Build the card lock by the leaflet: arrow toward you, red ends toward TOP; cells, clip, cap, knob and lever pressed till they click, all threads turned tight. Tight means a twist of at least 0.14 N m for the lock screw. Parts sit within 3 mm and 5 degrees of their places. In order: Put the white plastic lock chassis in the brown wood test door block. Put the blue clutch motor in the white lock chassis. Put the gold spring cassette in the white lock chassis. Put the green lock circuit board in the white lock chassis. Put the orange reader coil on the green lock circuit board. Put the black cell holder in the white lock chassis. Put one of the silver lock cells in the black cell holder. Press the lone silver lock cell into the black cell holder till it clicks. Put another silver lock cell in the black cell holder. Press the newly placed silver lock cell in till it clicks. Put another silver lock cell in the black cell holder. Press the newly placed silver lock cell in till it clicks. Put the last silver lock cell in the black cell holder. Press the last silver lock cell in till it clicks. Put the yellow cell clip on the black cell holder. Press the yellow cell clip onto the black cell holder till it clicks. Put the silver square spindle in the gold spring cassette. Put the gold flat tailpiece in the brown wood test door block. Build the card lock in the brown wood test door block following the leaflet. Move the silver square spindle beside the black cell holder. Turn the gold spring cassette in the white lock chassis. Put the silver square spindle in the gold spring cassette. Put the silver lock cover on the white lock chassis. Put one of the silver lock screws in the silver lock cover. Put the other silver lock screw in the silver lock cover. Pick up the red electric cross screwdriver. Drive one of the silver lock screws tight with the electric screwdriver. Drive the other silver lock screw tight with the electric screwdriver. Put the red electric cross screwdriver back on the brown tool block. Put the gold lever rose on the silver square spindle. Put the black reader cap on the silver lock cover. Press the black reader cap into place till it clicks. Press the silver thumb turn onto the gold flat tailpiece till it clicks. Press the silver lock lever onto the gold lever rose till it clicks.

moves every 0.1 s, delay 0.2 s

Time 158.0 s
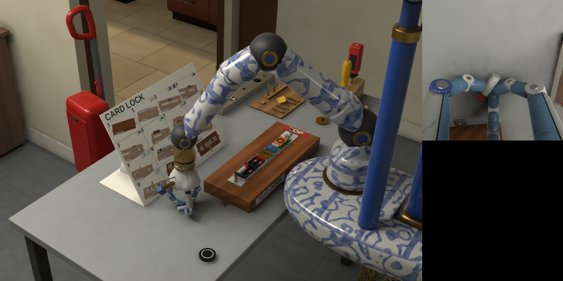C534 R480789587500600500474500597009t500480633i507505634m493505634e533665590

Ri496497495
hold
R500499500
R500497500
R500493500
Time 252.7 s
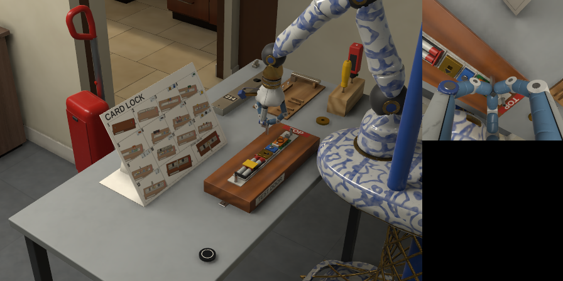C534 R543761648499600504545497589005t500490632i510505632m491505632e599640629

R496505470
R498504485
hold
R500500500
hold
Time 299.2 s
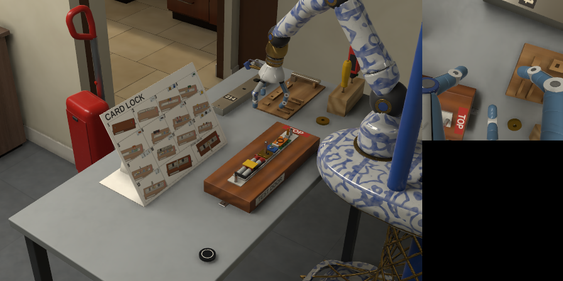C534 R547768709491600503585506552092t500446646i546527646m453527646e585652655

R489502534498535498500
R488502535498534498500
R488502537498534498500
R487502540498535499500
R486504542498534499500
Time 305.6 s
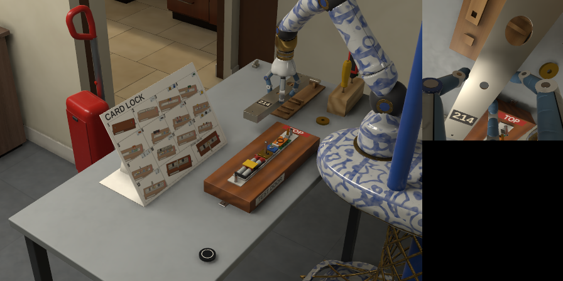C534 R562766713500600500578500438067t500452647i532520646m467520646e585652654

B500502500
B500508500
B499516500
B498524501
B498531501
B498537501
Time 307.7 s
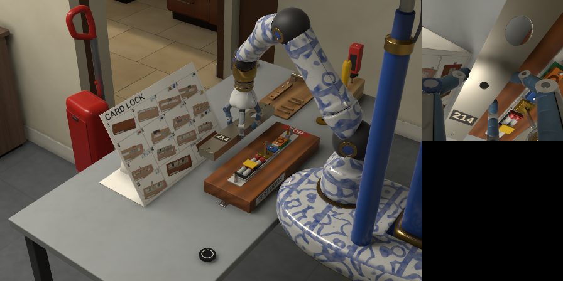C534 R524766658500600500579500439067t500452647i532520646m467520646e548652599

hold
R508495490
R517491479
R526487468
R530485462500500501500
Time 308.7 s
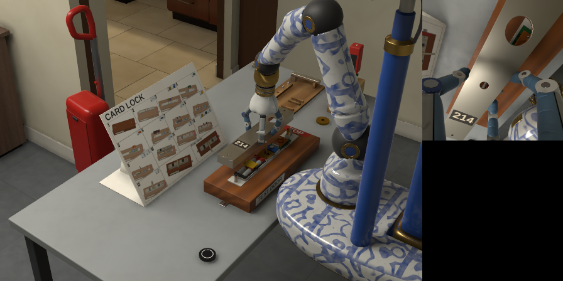C534 R542759637499600501579502439067t500452647i532520646m467520646e570638584

hold
hold
R500499499
hold
hold
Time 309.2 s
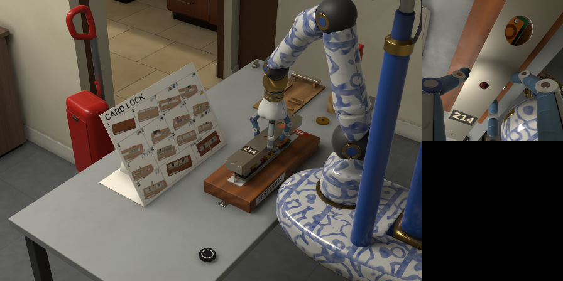C534 R545760633499600500579500439067t500452647i532520646m467520646e572638583

R500502500
R500504500500499500500
R500505499
R500504499
R500505499
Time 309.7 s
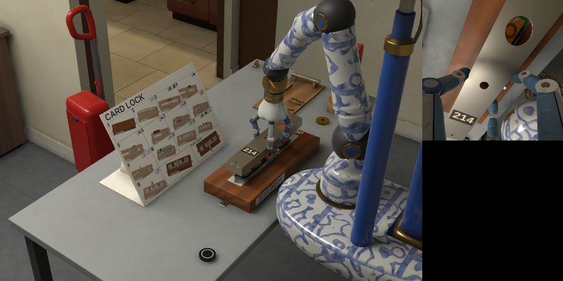C534 R545762632500600500580500439067t500452647i532520646m467520646e570638584

R500507500
R500509500
R500510500500500500500
R500511500
R500512500
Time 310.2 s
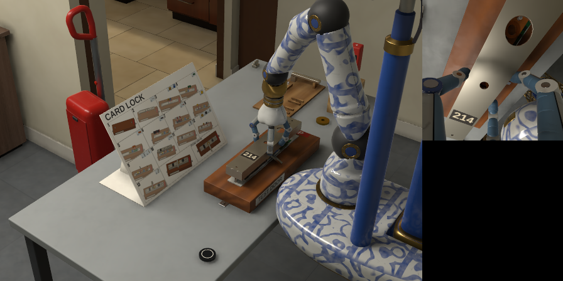C534 R545766632500600500579500439067t500452647i532520646m467520646e566640586

R500512500
R499512500i492493497m509494497
R500509500
hold
Rt500516498i495492499m505492499
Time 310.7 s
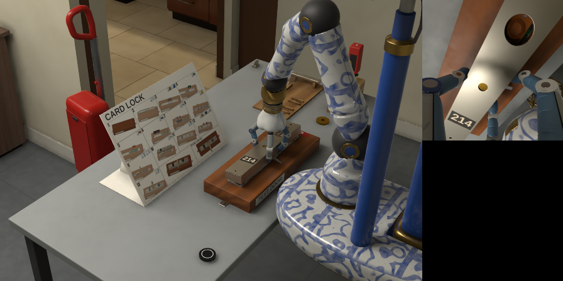C534 R545771632500600500579500439065t500452646i530520645m470521645e562641588

hold
hold
R501498499
R501494499
R500490500
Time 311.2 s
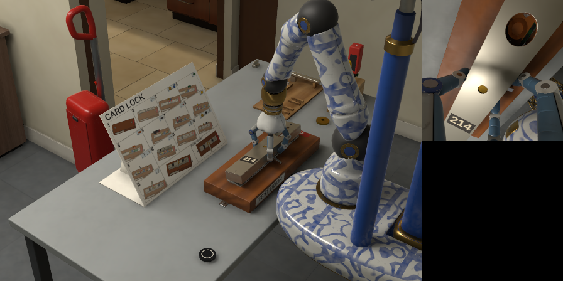C534 R545771632500600500579500439063t500452646i527521645m472521645e562641588

R500487500
R500486500
R500486500
R500486500
R500487500
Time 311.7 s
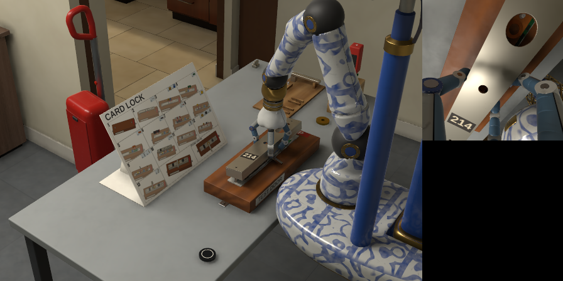C534 R545766632500600500579500439063t500453647i528522645m472522645e567639585

R500491500
hold
hold
hold
hold
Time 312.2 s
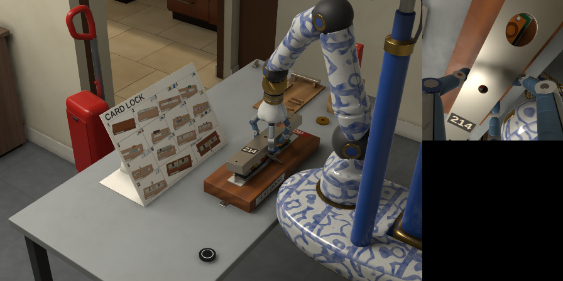C534 R545762632500600500579500439063t500453647i528522645m472522645e570638584

R501500500500500499500
R501501500
R500503500
R500506500
R500509500
R500511500
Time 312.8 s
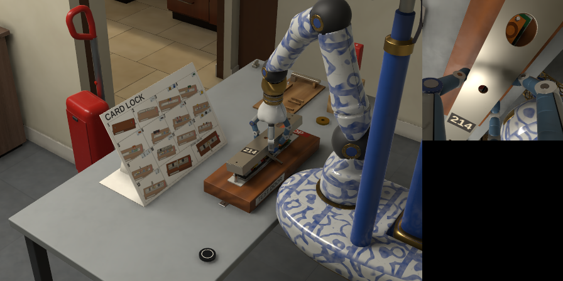C534 R545763632501600500580499439063t500453647i528522645m472522645e568639585

R500511500
R500511500
R500511500
R500510500
hold
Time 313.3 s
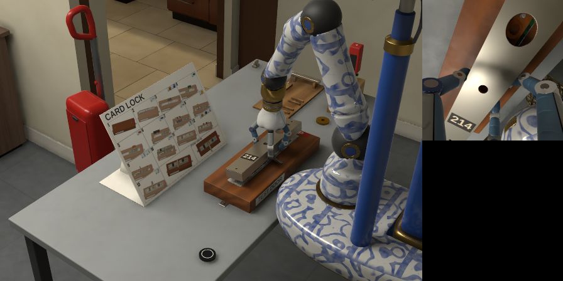C534 R545769632501600500579499439063t500453647i528522645m472522645e562641588

R501502499
hold
hold
hold
hold
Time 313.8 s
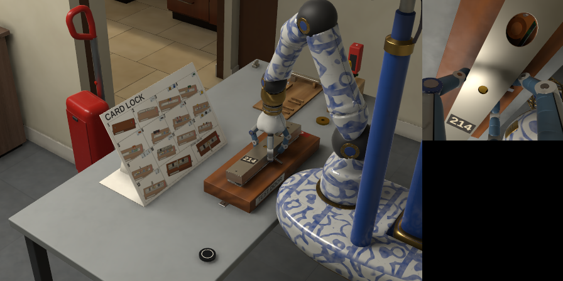C534 R545771632501600500579500439063t500452647i527522645m472522645e562642588

R500501500
R500501500499500500500
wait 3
R500497499
R500492499
R501488500
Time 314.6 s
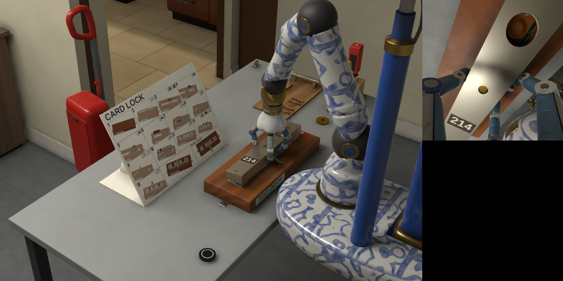C534 R545771632500600500579499439063t500453647i527522645m472522645e562642588

R501486500
R500486500
R500487500
R500487501
R500488500
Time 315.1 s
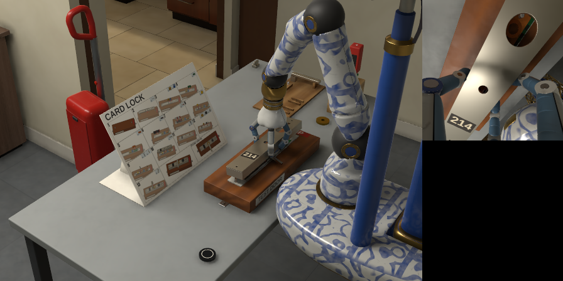C534 R545765632501600499579499439063t500453647i528522645m472522645e567639585

R500492500
hold
hold
R500499500
hold
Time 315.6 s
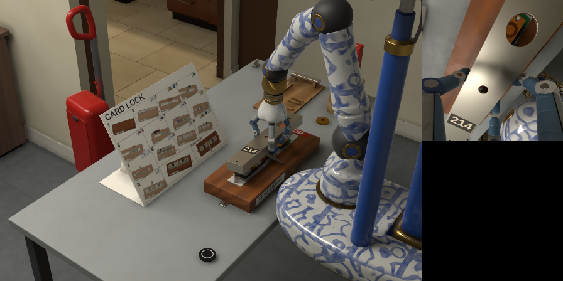C534 R545762632501600499579499439063t500453647i528522645m472522645e569638584

R500500500
R500501501
R500504501
R500506500
R500509500
R500511500
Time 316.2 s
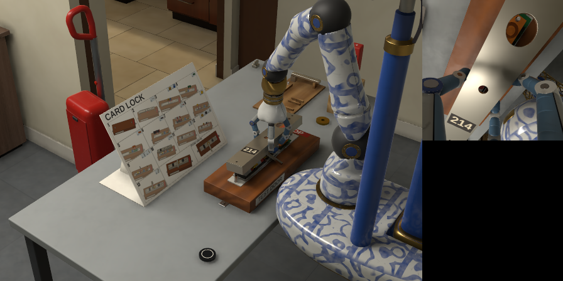C534 R545763633501600499579499439063t500453647i528522645m472522645e568639585

R500511500
R500511499
R500511500
R500510500
R500505500
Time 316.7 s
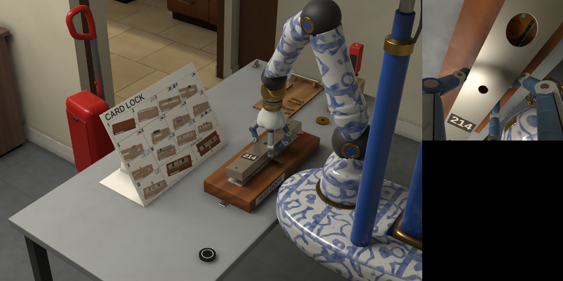C534 R545770632501600499579499439063t500453647i528522645m472522645e562641588

hold
hold
hold
hold
hold
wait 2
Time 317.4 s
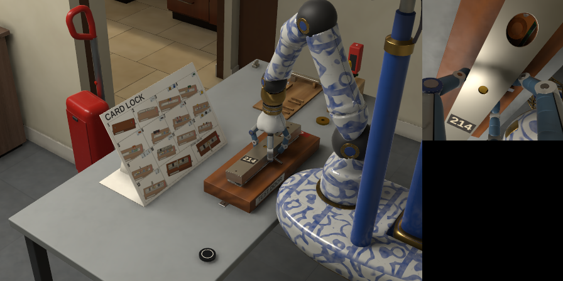C534 R545771632500600500579499439063t500453647i527522645m472522645e561642589

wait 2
R500496500
R500492500
R501488500
R501486500
R500486500
R500487500
R500487500
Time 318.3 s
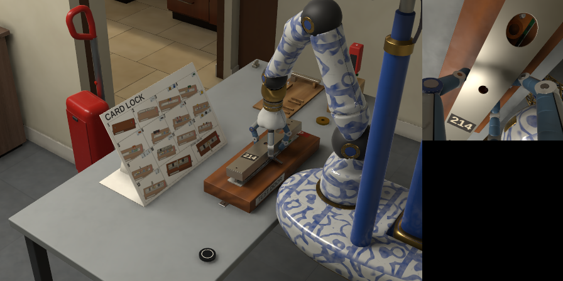C534 R545767632500600499579499439063t500453647i528522645m472522645e566640586

R500488500
R500492500
hold
hold
hold
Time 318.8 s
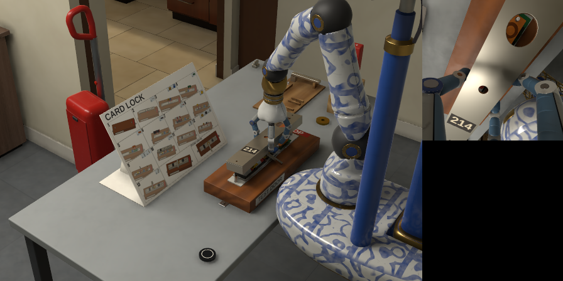C534 R545762632501600499579499439063t500453647i528522645m472522645e569638584

R500500499
R500501499
R500504499
R500506500
R500509500
R500510500
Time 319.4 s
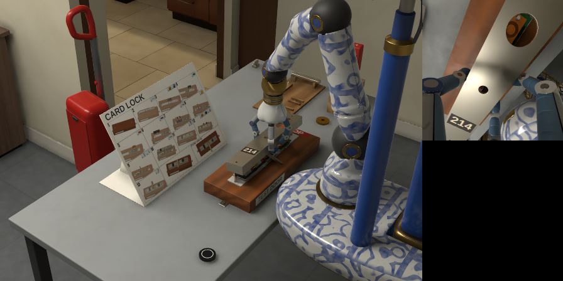C534 R545763632501600499579499439063t500453647i528522645m472522645e568639584

R500511500
R500511499
R500512500
R500510500
R500505500
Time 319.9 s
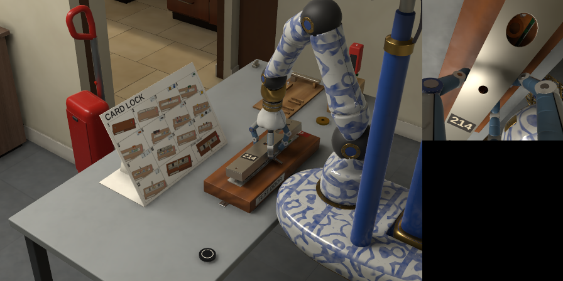C534 R545769632501600499579499439063t500453647i528522645m472522645e562641588

hold
hold
hold
hold
hold
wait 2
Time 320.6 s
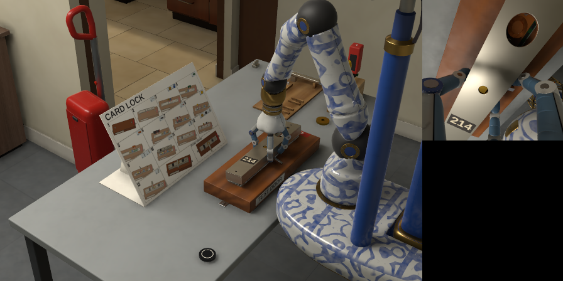C534 R545771632500600500579499439063t500453647i528522645m472522645e561642588

hold
R500496500
R501491500
R501488500
R500487499
R500487500
R500487500
R500487500
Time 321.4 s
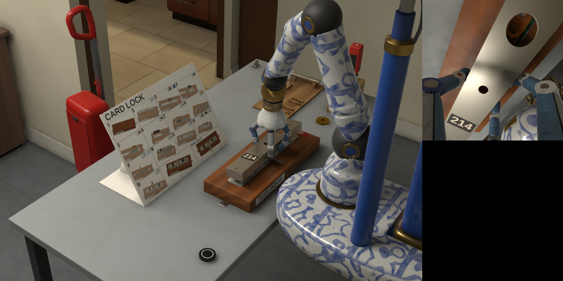C534 R545767632500600499579499439063t500453647i528522645m472522645e566640585

R500488500
R500492501
R500496500
hold
hold
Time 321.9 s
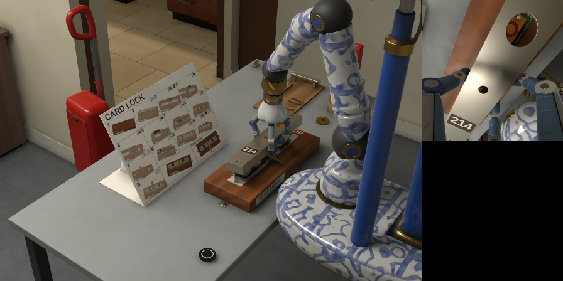C534 R545762632501600499579499439063t500453647i528522645m472522645e569638584

hold
R500500501
hold
R499501500
R499503500
R500506500
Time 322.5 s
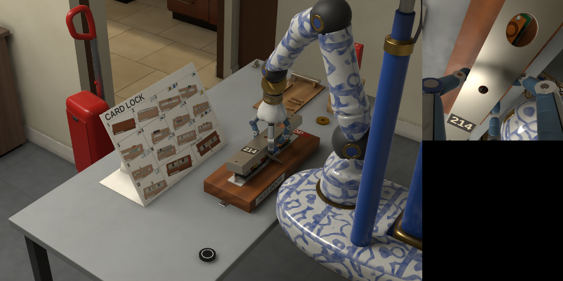C534 R545762632501600499579499439063t500453647i528522645m472522645e569639584

R501508500
R501510500
R500511500
R499512500
R500511500
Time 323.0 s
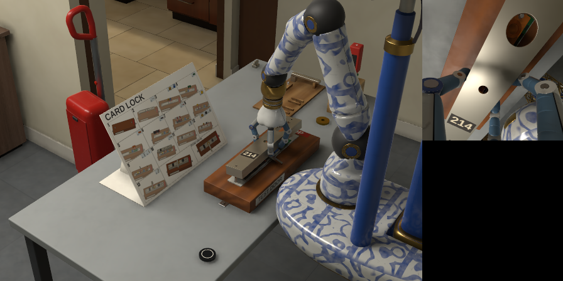C534 R545767632501600499579499439063t500453647i528522645m472522645e564640586

R500510500
R500505500
hold
hold
hold
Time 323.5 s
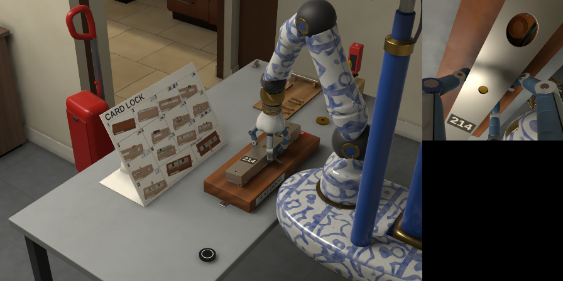C534 R545771632501600499579499439063t500453647i527522645m472522645e561642588

hold
hold
R500501500
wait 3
R500496500
R500491500
R500488500
R500487500
R501487500
R500487500
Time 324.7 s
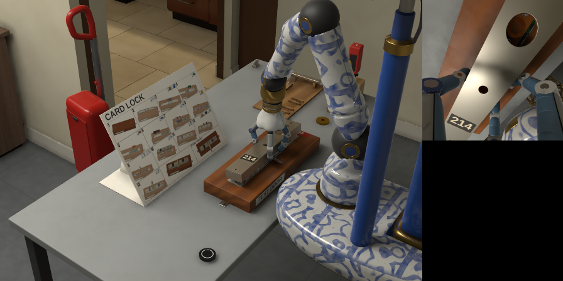C534 R545768632501600499579499439063t500453647i528522645m472522645e564640586

R500487500
R500488500
R500492500
hold
hold
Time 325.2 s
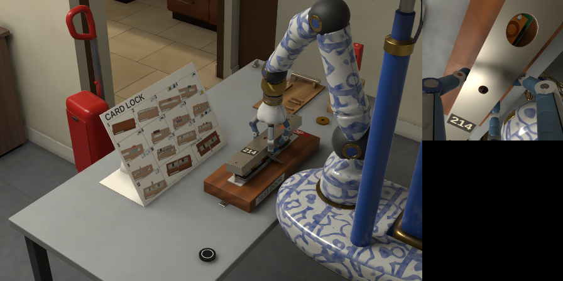C534 R545762632500600499579499439063t500453647i528522645m472522645e569638584

hold
R501499500
R501500501
R501500501
R501501500
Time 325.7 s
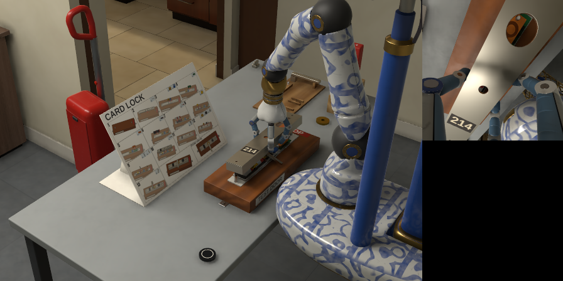C534 R545762632501600499579499439063t500453647i528522645m472522645e569638584

R501503500
R500505500
R500508500499500500500
R500511499
R500512500
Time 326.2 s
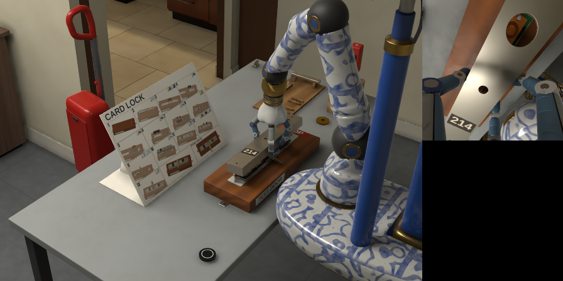C534 R545765632501600499579499439063t500453647i528522645m472522645e566639585

R500512500
R500511500
R500509500
R500505500
hold
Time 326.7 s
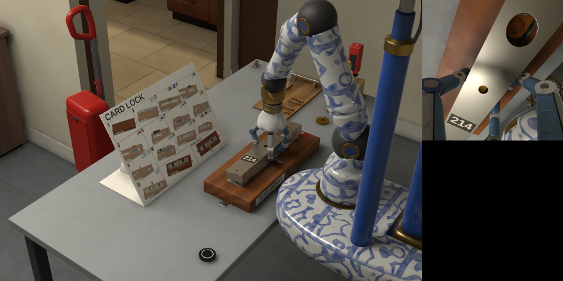C534 R545771632501600498579498439063t500453647i528522645m472522645e561642588

hold
hold
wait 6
R500496500
R500491500
R500488500
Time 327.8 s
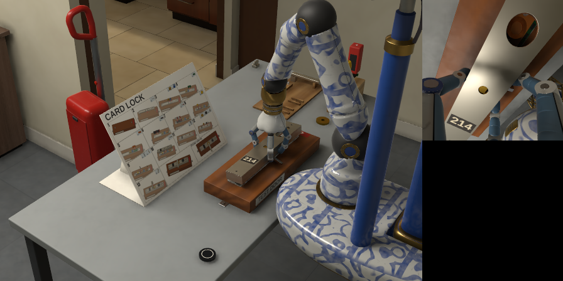C534 R545771632501600499579499439063t500453647i527522645m472522645e561642588

R501487500
R501487500
R500487500
R500487500
R500488500
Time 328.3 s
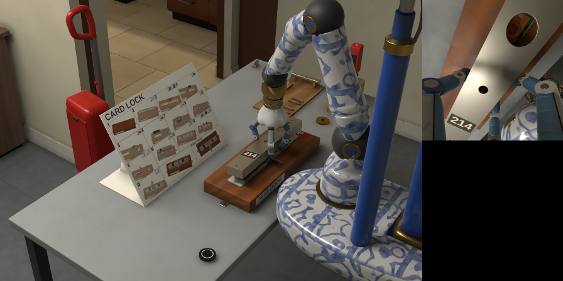C534 R545765632501600498579498439063t500453647i528522645m472522645e566639585

R500492500
hold
hold
hold
R500500500
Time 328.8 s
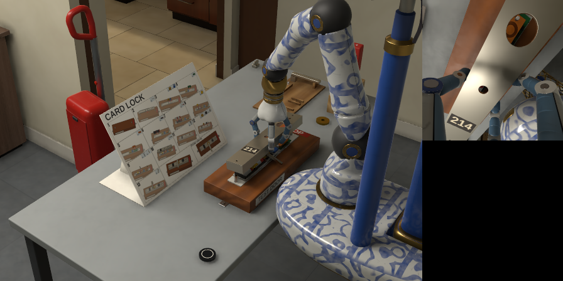C534 R545762632501600498579498439063t500453647i527522645m472522645e569639584

R500501501
R500503501
R500506500
R500509499
R500511500
R500511500
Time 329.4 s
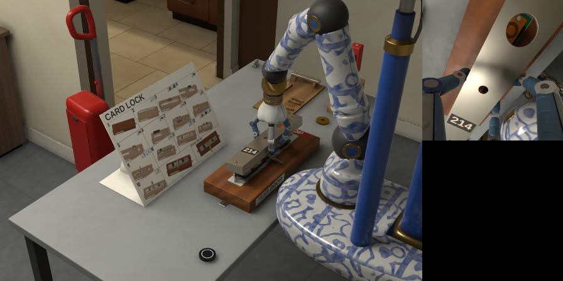C534 R545765632501600498579498439063t500453647i527522645m472522645e566640585

R500512500
R499511499
R500510500
hold
R500501500
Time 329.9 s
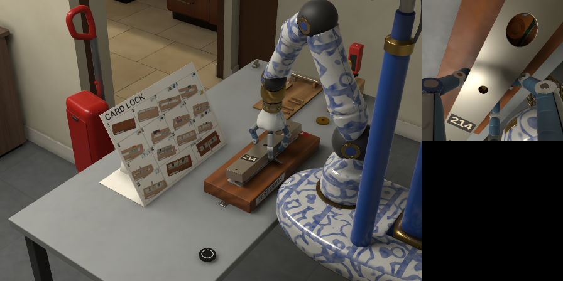C534 R545771632501600498579498439063t500453647i527522645m472522645e561642588

hold
R500501500
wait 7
R500496500
R500491500
R500488500
